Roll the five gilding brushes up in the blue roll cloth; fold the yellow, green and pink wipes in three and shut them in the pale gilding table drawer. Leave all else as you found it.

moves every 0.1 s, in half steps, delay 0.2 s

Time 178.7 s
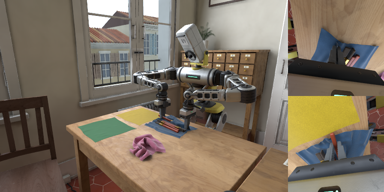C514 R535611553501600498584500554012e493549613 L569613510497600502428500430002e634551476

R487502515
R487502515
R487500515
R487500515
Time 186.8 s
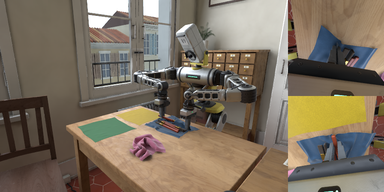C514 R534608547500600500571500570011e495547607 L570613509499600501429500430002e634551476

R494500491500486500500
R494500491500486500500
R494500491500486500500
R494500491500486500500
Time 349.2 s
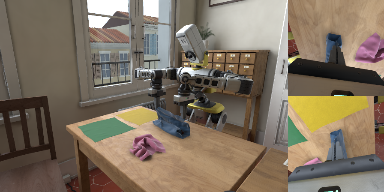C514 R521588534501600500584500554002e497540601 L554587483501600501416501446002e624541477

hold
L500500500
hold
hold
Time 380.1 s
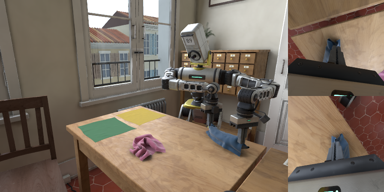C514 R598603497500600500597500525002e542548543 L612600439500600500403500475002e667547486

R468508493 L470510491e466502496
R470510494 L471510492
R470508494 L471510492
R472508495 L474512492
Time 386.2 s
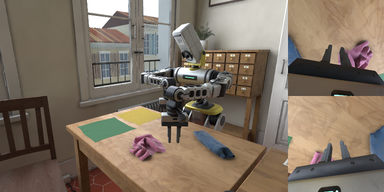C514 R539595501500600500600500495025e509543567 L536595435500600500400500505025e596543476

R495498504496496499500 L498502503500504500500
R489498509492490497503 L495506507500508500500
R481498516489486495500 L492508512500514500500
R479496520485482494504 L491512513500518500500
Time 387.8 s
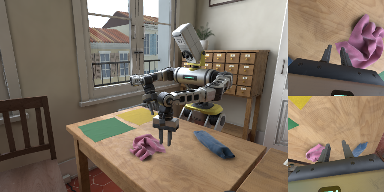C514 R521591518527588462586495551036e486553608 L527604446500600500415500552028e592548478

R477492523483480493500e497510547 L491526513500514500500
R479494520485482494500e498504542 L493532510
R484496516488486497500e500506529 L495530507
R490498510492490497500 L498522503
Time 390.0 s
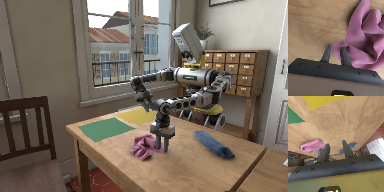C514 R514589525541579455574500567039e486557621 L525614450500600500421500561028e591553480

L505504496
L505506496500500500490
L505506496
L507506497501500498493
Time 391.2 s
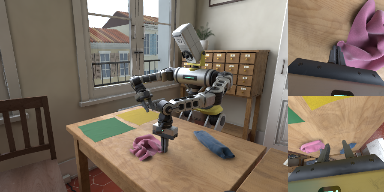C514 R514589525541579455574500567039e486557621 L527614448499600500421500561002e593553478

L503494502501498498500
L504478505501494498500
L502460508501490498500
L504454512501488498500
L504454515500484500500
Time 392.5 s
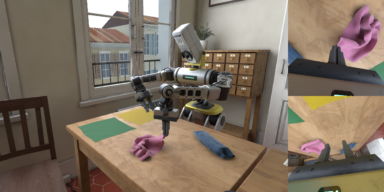C514 R514589525541579455574500567039e486557621 L530595455500600500408500538002e599546474

L500500500
L500498500
L499486504503494499500
L500470510504488501500
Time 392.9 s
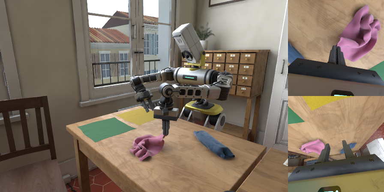C514 R514589525541579455574500567039e486557621 L530595455500600500408500538002e599546474

L500452517505480503500e506476495
L500438522505476503500e505470496
L500428524508472503500e501470498
L501426527508470503500e506468499
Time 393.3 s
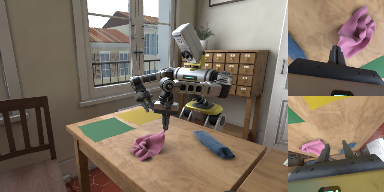C514 R515589525541579455574500567039e486556621 L530585458498600503403498525002e600542473

L501424527508468503500
L501422527508468503500
L501426530508470503500
L503428534509470504500
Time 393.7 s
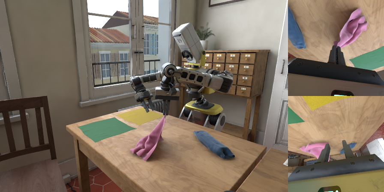C514 R514589525541579455574500567039e486556621 L530568464494599508400494501002e600535473

L507432536508470503500e509462501
L510436538507470500500e518448502
L512440542510470500500e519452504
L514442543510470500500e519462504
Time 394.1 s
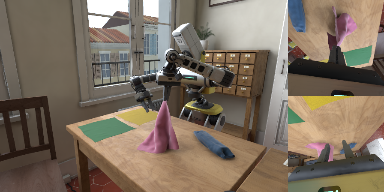C514 R514589525541579455574500567039e486556621 L531553472490599512403493478002e603526474

L515444545508468498500e518462505
L516444547510468500500e518462505
L516444547510470500500e515468506
L515446545510470500500
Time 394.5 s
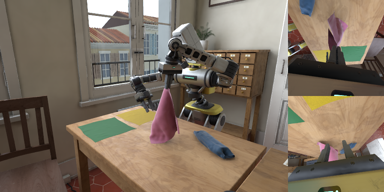C514 R514589525541579455574500567039e486557621 L534540482486598516411495454002e607517475

L513450541508472498500
L512456535508476498500
L509466526506482499500
L508478517503488499500
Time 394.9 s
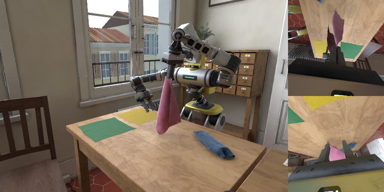C514 R514589525541579455574500567039e486557621 L537529491483597519423499437002e609512476

L503490509
hold
hold
hold
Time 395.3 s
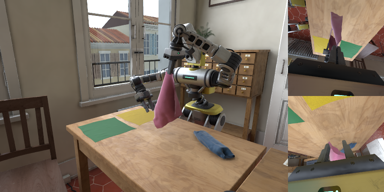C514 R514589525541579455574500567039e486557621 L538526494482597519426500432002e609511477

hold
hold
hold
hold
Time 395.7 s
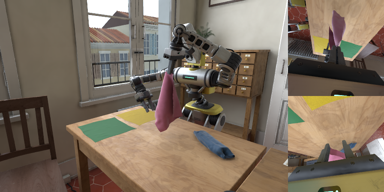C514 R514589525541579455574500567039e486557621 L538526494482597519426500433002e609511477

hold
hold
hold
hold
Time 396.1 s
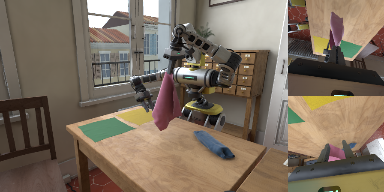C514 R514589525541579455574500567039e486557621 L538526494482597519426500433002e609511477

hold
hold
hold
hold
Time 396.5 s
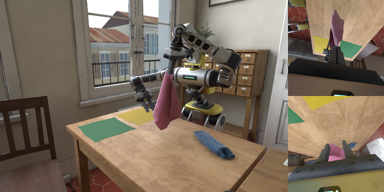C514 R514589525541579455574500567039e486557621 L538526494482597519426500433002e609511477

hold
hold
hold
hold
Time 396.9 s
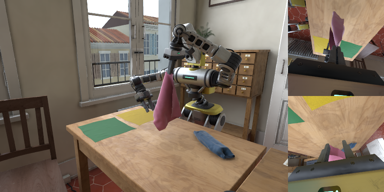C514 R514589525541579455574500567039e486557621 L538526494482597519426500433002e609511477

hold
hold
hold
hold
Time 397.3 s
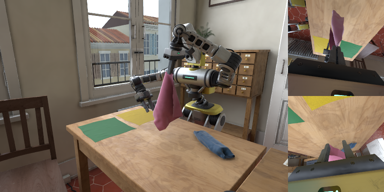C514 R514589525541579455574500567039e486557621 L538526494482597519426500433002e609511477

hold
hold
hold
hold
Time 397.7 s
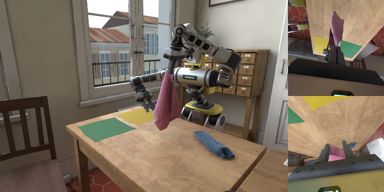C514 R514589525541579455574500567039e486557621 L538526494482597519426500433002e609511477

hold
hold
hold
hold
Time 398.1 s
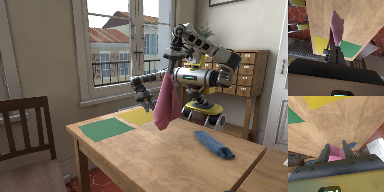C514 R514589525541579455574500567039e486557621 L538526494482597519426500433002e609511477

hold
hold
hold
hold
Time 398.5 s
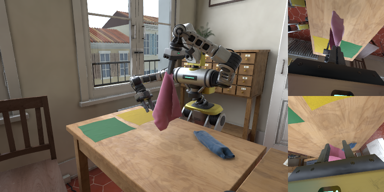C514 R514589525541579455574500567039e486557621 L538526494482597519426500433002e609511477

hold
L500500500500498500500
R501498498498502499500 L500500500500494500500
R502498497497504498500 L500500500502490501500
R504496498494508498500 L500500500502484501500
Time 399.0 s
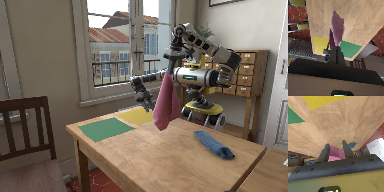C514 R515589525541579454574500567039e486557621 L538526494482597519427500431002e609511477

R505494496494510498500 L500500500500478500500
R507492497494510498500 L500498500500474500500
R505492496492512497500 L500498500500472500500
R505492496492512497500 L500500500500472500500e511488502
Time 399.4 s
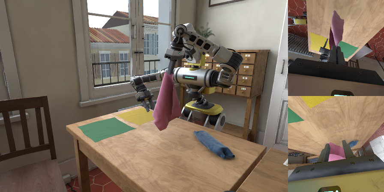C514 R516587524539576448579502562039e486557623 L538526494479596517439500421002e611510476

R508492496492512497500 L500500500500472500500
R508492496492512497500 L500500500500472500500
R505492496492512497500 L500500500500472500500
R505492496492512497500 L500498500500472500500
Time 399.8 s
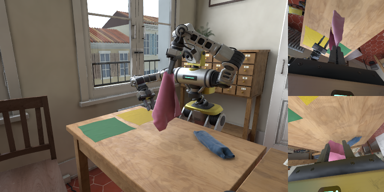C514 R517586523535572440584503554039e486558626 L538526494476596512458500409002e613509477

R505492496492512497500 L501498498500472500500
R505492496492512497500 L501500498500472500500
R505492496492512497500 L500502500500472500500
R506492495492512497500 L502500501500474500500
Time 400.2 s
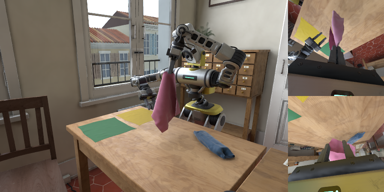C514 R518584522531567433589504545039e486558629 L538526494474596506478500402002e614507477

R508492496492512497500 L502498501500474500500
R507490497492512497500 L500500500500472500500e505486506
R505490496492512497500 L500500500500472500500
R505492496492512497500 L500500500500472500500
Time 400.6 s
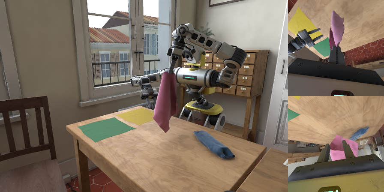C514 R520582521526563426593505537039e487559631 L538526494473596500500500400002e615505478

R505492496492512497497 L500500500500472500500
R504492498492512497500 L500500500500474500500
R504492498492512497500 L500500500500474500500
R505492496492512497500 L500500500500472500500
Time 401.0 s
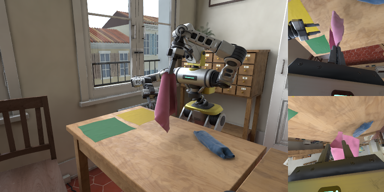C514 R521580521520557421596504528036e487560632 L538526494474596495521500402002e616503479

R507492497492512497500e502504501 L500500500500472500500
R507492497492512497500 L500500500500472500500
R505492496492512497500 L500500500500472500500
R505492496492512497500 L500500500500472500500
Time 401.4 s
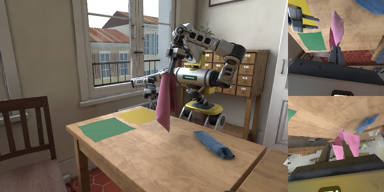C514 R522578520514552416598504518036e488562632 L538526494475596489541500409002e615502480

R507492497492512497500 L500500500500472500500
R505492496492512497500 L500500500500472500500e498486511
R505490496492512497500 L500500500500474500500
R504492498492510497500 L500498500500476500500
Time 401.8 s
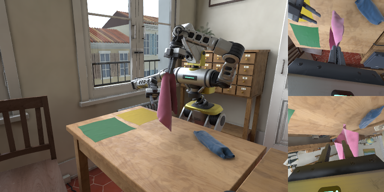C514 R523576519507547412600502509036e488565631 L538526494478596484560500420002e614499482

R503494499494510498500 L500500500500478500500
R503496499497508498500 L500500500500484500500
R503496499497504498500 L501500498500490500500
L501500498500494500500
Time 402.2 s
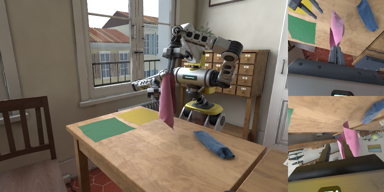C514 R524575519501543410600500501036e489568630 L538526494481596481572500431002e613498484

L500500500
hold
hold
hold
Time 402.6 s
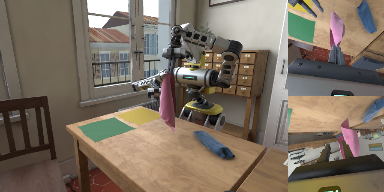C514 R524575519501542409600500501036e490569630 L538526494482596480574500433002e613498484

hold
hold
hold
hold
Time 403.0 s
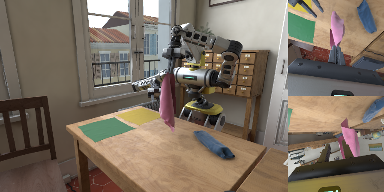C514 R524575519501542409600500501036e490569630 L538526494482596480574500433002e613498484

hold
hold
hold
hold
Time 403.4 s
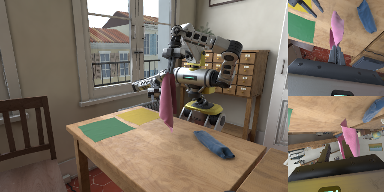C514 R524575519501542409600500501036e490569630 L538526494482596480574500433002e613498484

hold
hold
hold
hold
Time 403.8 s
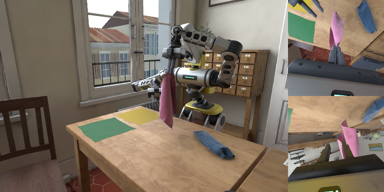C514 R524575519501542409600500501036e490569630 L538526494482596480574500433002e613498484

hold
hold
hold
hold
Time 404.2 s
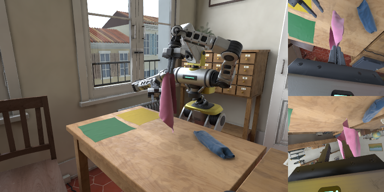C514 R524575519501542409600500501036e490569630 L538526494482596480574500433002e613498484

hold
hold
hold
hold
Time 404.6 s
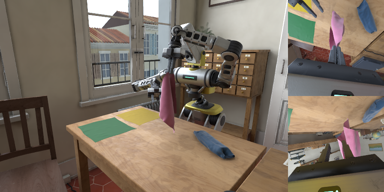C514 R524575519501542409600500501036e490569630 L538526494482596480574500433002e613498484

hold
hold
hold
hold
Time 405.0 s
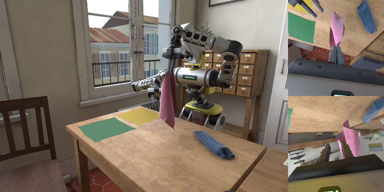C514 R524575519501542409600500501036e490569630 L538526494482596480574500433002e613498484

hold
hold
hold
hold
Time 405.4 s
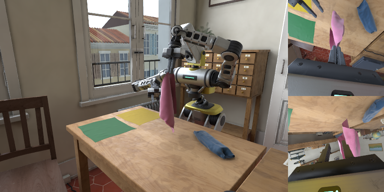C514 R524575519501542409600500501036e490569630 L538526494482596480574500433002e613498484

hold
hold
hold
hold
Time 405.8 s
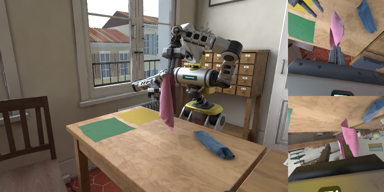C514 R524575519501542409600500501036e490569630 L538526494482596480574500433002e613498484

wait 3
R502498489497502501500
R504496476493502500500
R505494465488504499500
R508492457486504500500
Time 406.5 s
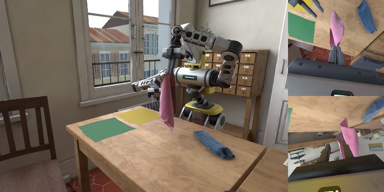C514 R524574517500541409600500500036e490571628 L538526494482596480574500433002e613498484

R507494454484504501500
R505496455487504501500
R503500456493502500500
R501504457497500501497e504504462
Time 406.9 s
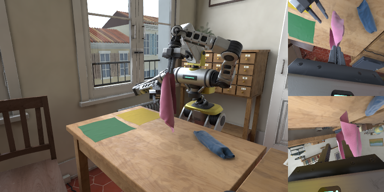C514 R526573508498531405600500497036e493578619 L538526494482596480574500433002e613498484

R499508456497500501500
R499508456
R501508467
R500504478
